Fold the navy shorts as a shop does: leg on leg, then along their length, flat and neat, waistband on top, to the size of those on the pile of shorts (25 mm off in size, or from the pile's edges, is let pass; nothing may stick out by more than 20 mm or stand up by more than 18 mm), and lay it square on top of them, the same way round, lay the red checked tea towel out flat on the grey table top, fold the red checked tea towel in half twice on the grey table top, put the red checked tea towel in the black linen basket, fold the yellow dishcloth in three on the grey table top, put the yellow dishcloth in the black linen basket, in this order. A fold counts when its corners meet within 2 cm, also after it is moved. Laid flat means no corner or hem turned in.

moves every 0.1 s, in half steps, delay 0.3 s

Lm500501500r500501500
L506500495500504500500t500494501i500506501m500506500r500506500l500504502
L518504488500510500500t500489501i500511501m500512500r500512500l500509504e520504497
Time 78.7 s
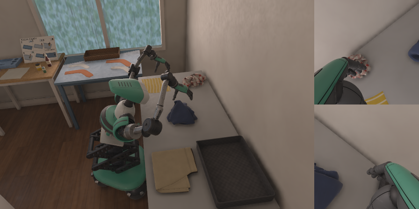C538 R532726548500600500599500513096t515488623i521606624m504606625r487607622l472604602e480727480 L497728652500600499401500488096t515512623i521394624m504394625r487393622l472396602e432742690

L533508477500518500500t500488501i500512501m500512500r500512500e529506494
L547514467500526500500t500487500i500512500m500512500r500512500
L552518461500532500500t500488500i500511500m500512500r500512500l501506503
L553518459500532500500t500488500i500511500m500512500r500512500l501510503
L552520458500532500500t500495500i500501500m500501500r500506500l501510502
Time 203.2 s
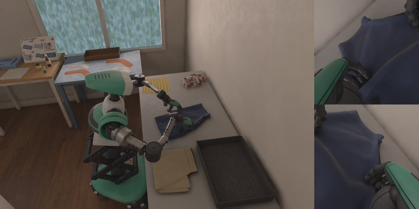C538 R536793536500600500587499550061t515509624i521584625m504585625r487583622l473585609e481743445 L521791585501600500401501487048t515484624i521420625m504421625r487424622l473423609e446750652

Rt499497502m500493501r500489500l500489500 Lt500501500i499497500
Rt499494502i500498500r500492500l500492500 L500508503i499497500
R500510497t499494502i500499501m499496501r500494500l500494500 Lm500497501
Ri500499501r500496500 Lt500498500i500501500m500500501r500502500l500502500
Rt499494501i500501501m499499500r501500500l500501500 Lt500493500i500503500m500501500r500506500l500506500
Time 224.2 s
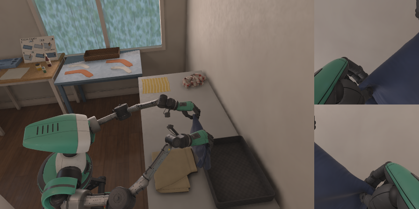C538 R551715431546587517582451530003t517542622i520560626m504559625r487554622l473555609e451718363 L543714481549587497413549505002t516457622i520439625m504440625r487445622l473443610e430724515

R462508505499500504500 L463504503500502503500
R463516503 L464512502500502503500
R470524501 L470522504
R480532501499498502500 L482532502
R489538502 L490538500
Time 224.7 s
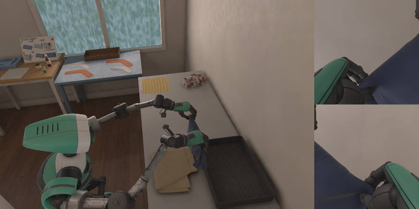C538 R543717432545588516583452530003t517542622i520560626m504559625r487554622l473555609e450720357 L536716482548588497412548505002t516457622i520439625m504440625r487445622l473443610e427727521

R494542501 L493540500
R494540501 L493540500
R493540500e495514482 L493540500
R491538499 L491540499
R488540496501500498500 L488540496498502499500
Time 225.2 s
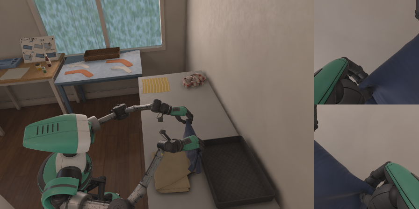C538 R540726432544588516583453531003t517542622i520560626m504559625r487554622l473555609e450724354 L533725482547588498412548506002t516457622i520439625m504440625r487445622l473443610e425732525

R487540498502500497500 L487538498498502496500e481518521
R485538497502500497500 L484540498
R482538497501500496500 L482538497501500496500
R482540497501500496500 L481540496501500496500
R483538496502500497500 L482538497499500494500
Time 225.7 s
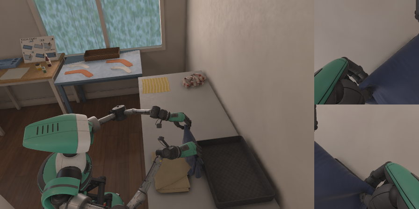C538 R538737432546587517582451530003t517542622i520560626m504559625r487554622l473555609e449729349 L531736482549587497413549506002t516457622i520439625m504440625r487445622l473443610e421738529

R481536496502500497500 L481536496
R476536495501500496500 L476536495498500496500
R473534496502500494500 L473534496499500494500
R472534495502500494500 L472534495500500493500
R472532495503500495500 L470530494499500494500
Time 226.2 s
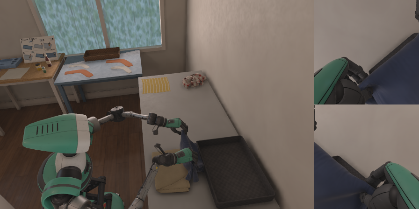C538 R532748431550585518580447529003t517542622i520560626m504559625r487554622l473555609e446737342 L526747481553585497415553505002t516457622i520439625m504440625r487445622l473443610e415746534

R470530494503500495500e486516475 L469528493499502494500
R467528494502500494500 L467526494499500494500
R467526494501500496500 L467526494499500494500e474512516
R472518495501500496500 L472518498499500494500e478506514
R478512497 L478512497e483504510
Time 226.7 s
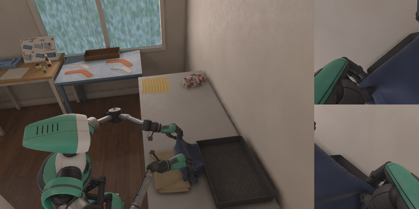C538 R526756429554582520577442528003t517542622i520560626m504559625r487554622l473555609e443742337 L519755479557582496418557506002t516457622i520439625m504440625r487445622l473443610e410750537

R490508498 L488508496
hold
hold
hold
R497498500501500498500
